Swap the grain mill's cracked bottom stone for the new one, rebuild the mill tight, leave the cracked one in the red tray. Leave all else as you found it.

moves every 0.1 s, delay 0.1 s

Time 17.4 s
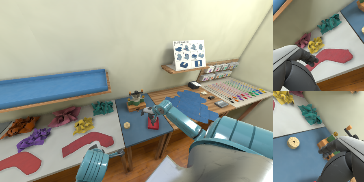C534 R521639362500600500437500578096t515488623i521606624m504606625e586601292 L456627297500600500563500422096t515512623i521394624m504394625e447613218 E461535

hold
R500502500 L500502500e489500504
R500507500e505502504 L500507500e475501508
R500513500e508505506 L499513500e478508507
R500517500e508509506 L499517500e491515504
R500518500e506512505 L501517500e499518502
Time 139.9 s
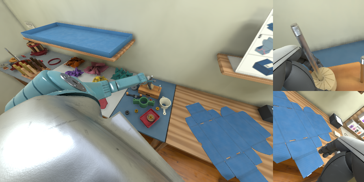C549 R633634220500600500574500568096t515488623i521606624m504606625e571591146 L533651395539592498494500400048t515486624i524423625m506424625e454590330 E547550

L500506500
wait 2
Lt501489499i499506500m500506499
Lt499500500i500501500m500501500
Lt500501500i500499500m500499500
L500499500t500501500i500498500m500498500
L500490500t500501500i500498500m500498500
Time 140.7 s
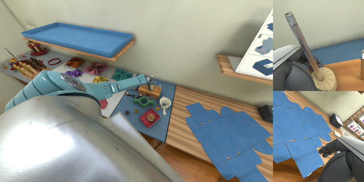C549 R633634220500600500574500568096t515488623i521606624m504606625e571591146 L533653395539592498495500400051t516489624i525422625m506422625e455591330 E547550

L500480500t500502500i500497500m500497500
L500476500t500507500i500492500m500492500
L500479500t500504500i499493500
L500487500
hold
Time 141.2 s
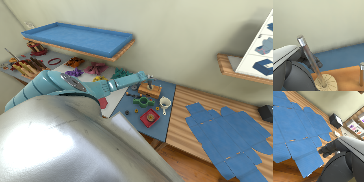C549 R633634220500600500574500568096t515488623i521606624m504606625e571591146 L533643395539592498495501400064t515494624i524414625m506414625e452589332 E547550

hold
L500500500
hold
Li500499500
Lt500504501i498494501m499512496
Lt500511500i495487500m499531482
Lt500515499i494485499m500537464
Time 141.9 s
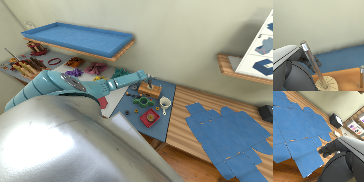C549 R633634220500600500574500568096t515488623i521606624m504606625e571591146 L533643395539592498495500400066t515499625i521406626m505429619e452589332 E547550

Lt500514498i494488498m501527461
Lm501512473
hold
Lm500501493
Lm500500495
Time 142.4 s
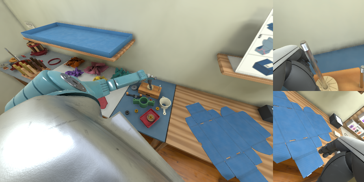C549 R633634220500600500574500568096t515488623i521606624m504606625e571591146 L533643395539592498495500400071t515512623i516396624m506457578e452589332 E547550

L498495499
L494487498
L490484492t500495501i500507501
L486487484t500489501i500512501
L485492477t500488501i500511500e473496496
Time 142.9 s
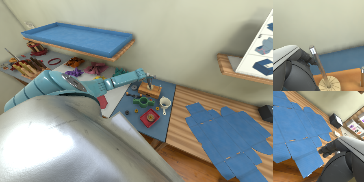C549 R633634220500600500574500568096t515488623i521606624m504606625e571591146 L529638391539592498495500400061t515507624i516404627m506457574e445587331 E547550

L488497472t500489499i500507497e475497494
L491501470499500499500t500489493i500508489
L493503470t500488486i500511483
L495504469t500489484i500510485
L496505469t501490489i501510493
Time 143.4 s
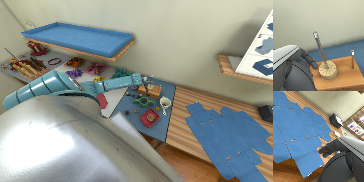C549 R633634220500600500574500568096t515488623i521606624m504606625e571591146 L524638376540592498495500400032t516487612i516422609m506457574e435588327 E547550

L497506469t500495495i500503498
L499506470t500497498i500504499
L500507469500500499500t500498499i500501499
L500508469t500497499i500504499m500500499
L500508470t500499500i500501500m501500500
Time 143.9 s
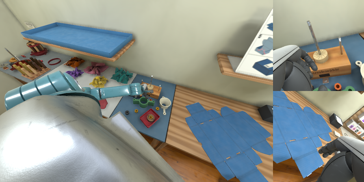C549 R633634220500600500574500568096t515488623i521606624m504606625e571591146 L523641360541591498495500400022t516480606i517428607m506457574e431592320 E547550

L501508470t500499500i500501500m501500500
L501509470t501495499i501505499m500500498e497507488
L502510469t501499500i500500501m499500500
L502509470500501499500
L503510470t500501501
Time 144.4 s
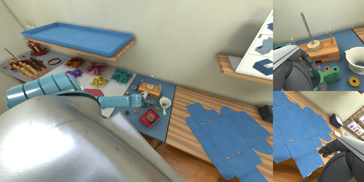C549 R633634220500600500574500568096t515488623i521606624m504606625e571591146 L524645344541591498494500400019t517477606i517430608m506457574e430596312 E547550

L503511471
L503513472
L503516473
L503519475
L503520481500500499500
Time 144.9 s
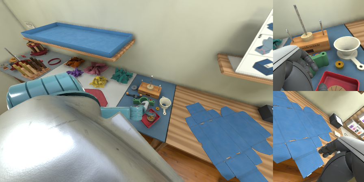C549 R633634220500600500574500568096t515488623i521606624m504606625e571591146 L525653329542591498494500400020t517478607i517429608m506457574e431602302 E547550

L502521489e504505491
L501517495
hold
hold
hold
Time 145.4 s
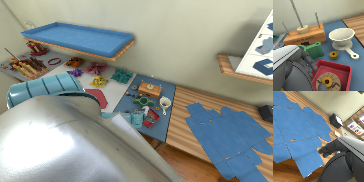C549 R633634220500600500574500568096t515488623i521606624m504606625e571591146 L526659326542591498494500400020t517478607i517429608m506457574e432603299 E547550

hold
L503508500
L506515499
L507518499
L507516500t500497500i500503500
L504510500t501495500i501505500
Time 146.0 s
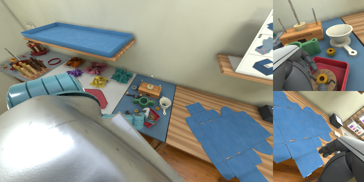C549 R633634220500600500574500568096t515488623i521606624m504606625e571591146 L529666326542591498494500400019t517477607i517430608m506457574e436605297 E547550

Li501505500
Lt500497500i500505500
Lt500498500i500505500
Lt500498500i500505500
Lt500497500
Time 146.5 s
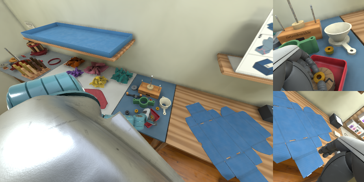C549 R633634220500600500574500568096t515488623i521606624m504606625e571591146 L529667326542591498494500400010t517472607i518437609m506457574e436605297 E547550

Lt500500499i501502498
Lt500498498i501503497m501500497
hold
Lt500497499i500504499m500500497
Lm500500497
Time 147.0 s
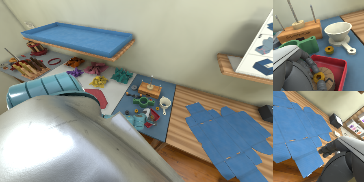C549 R633634220500600500574500568096t515488623i521606624m504606625e571591146 L529667326542591498494500400009t518471606i518437607m507457571e436605297 E547550

Lm500500497
Lm500500497
hold
Lm500500497
L500496500499499500500
L500487500
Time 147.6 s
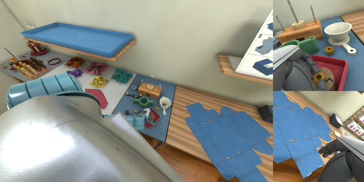C549 R633634220500600500574500568096t515488623i521606624m504606625e571591146 L529667326542591498494500400009t518471607i518437608m506457566e436605297 E547550

L501475505m500499499e496495510
L501465514e496493518
L502460525e498491524
L503461534
L503463539
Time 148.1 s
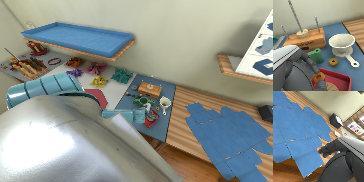C549 R633634220500600500574500568096t515488623i521606624m504606625e571591146 L530651333542591497495500400009t518471607i518437608m506456564e435601306 E547550

L503465541
L503467542
L503468542
L502469543e506482529
L502469544
